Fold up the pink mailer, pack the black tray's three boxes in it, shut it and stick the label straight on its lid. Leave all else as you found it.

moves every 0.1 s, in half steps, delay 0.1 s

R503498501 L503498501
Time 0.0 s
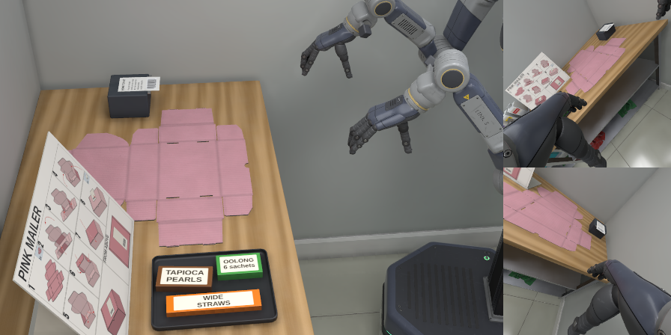C537 R548728656500600500401500516096t515488623i521606624m504606625r487607622l472604602e628727677 L569719559500600500599500484096t515512623i521394624m504394625r487393622l472396602e642726539

Lt500501499i500498499
Lt500508497i500491496m500495498r500498499
Lt499515492i500484491m500490494r500492495l499495497
Lt501520487i500479485m500482487r500485490l499489492
Lt501516487i500484488m500482486r500483488l498483485
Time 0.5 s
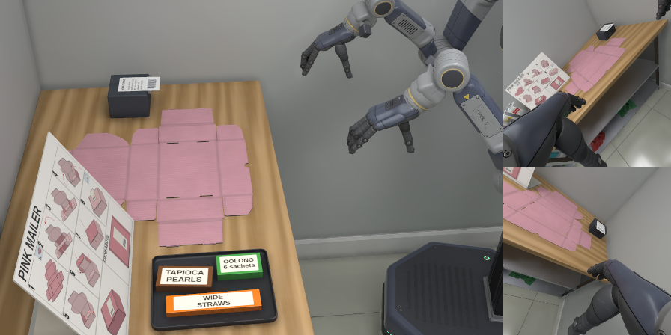C537 R548728656500600500401500516096t515488623i521606624m504606625r487607622l472604602e628727677 L569719559500600500599500484096t515523618i521384620m504386621r487388618l471393600e642726539

Lt500510491i500490490l499487488
Lm500493495r500492494
Lt499501498i500498497r500494495l499496495
Lt500500499m500499499l499497496
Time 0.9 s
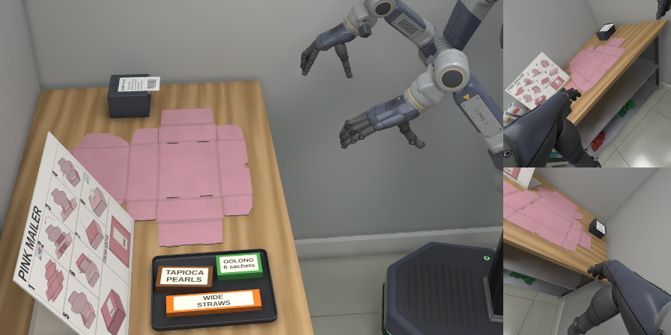C537 R548728656500600500401500516096t515488623i521606624m504606625r487607622l472604602e628727677 L569719559500600500599500484096t515536607i521370607m504370609r487371606l470377587e642726539

Rt500499499i500502499 Lr500498498
Rt500492497i500509496m500505498r500503499
Rt499485492i500518489m500514492r500509495l499505497
Rt500481488i500521486m500516489r500515490l499511492
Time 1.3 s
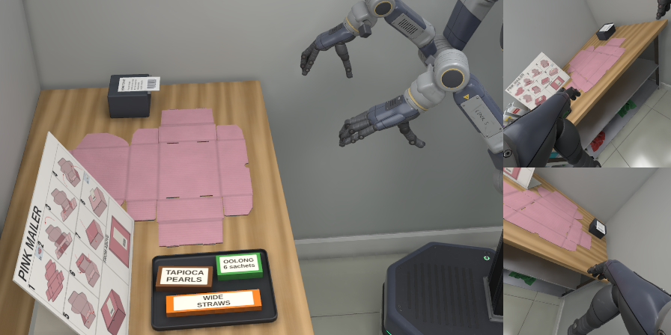C537 R548728656500600500401500516096t515480620i521614621m504612622r487610620l472606601e628727677 L569719559500600500599500484096t515536606i521370607m504370608r487369604l470377586e642726539

Rt500484487m500514488r500516488l498517485
Rt500491492i500509492m500510492l499513488
Rt500496496m500508494r500508493
Rt500498498r500506495l499504495
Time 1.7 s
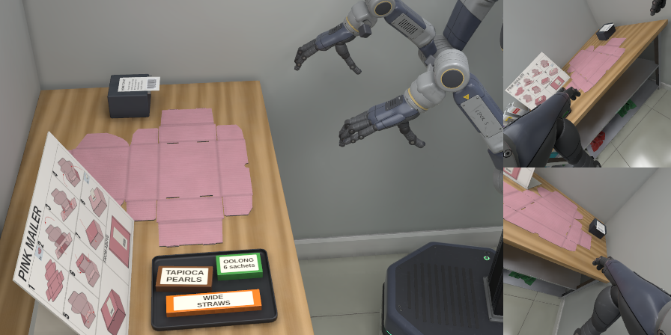C537 R548728656500600500401500516096t515465608i521629609m504627611r487626608l470621588e628727677 L569719559500600500599500484096t515536606i521370607m504370608r487369604l470377586e642726539

Rl499503496
B503502502
B510508507
B520515514
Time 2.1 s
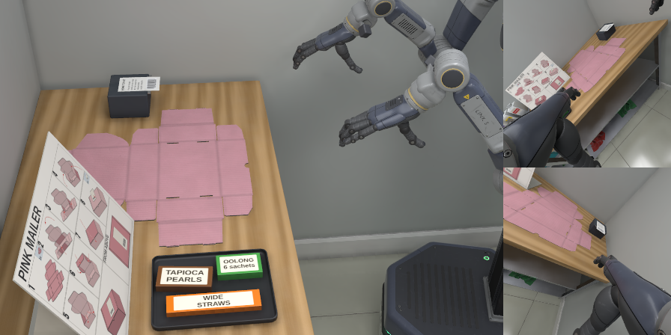C537 R547727654500600500401500515096t515463607i521630607m504631608r487631604l470623586e625727675 L568718558500600500599500485096t515536606i521370607m504370608r487369604l470377586e640726537

B530522520
B537529525
B543534530
B547537533
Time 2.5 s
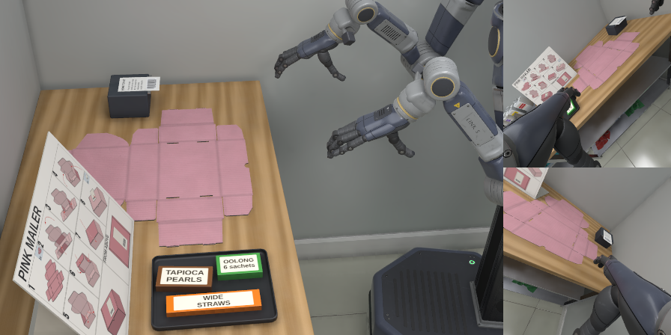C537 R529728638500600500400500509096t515463607i521630607m504631608r487631604l470623586e604727662 L557719544500600500600500491096t515536606i521370607m504370608r487369604l470377586e629726526

B548538534
B547538533
B546536532
B542532529
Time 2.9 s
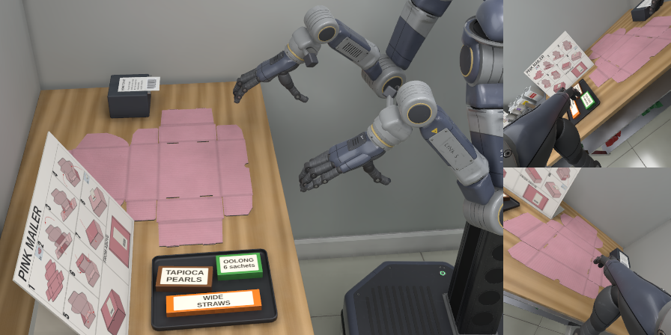C537 R504728609500600500400500499096t515463607i521630607m504631608r487631604l470623585e576727642 L541719518500600500600500501096t515536606i521370607m504370608r487369604l470377586e615726509

B535527525
B527521519
B519514513
B509507506
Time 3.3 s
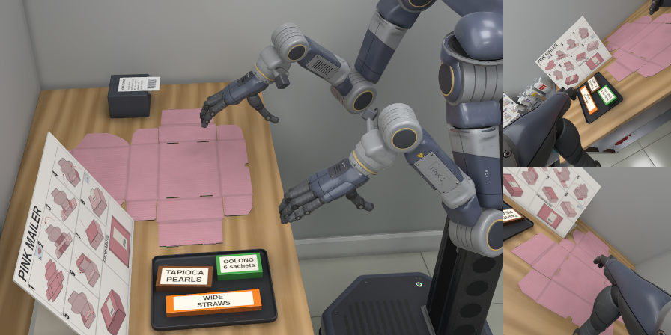C537 R489728588500600501400500491096t515463607i521630607m504631608r487631604l469624585e561727628 L532719500500600501600500509096t515536606i521370607m504370608r487369604l470377586e608726498

hold
hold
hold
hold
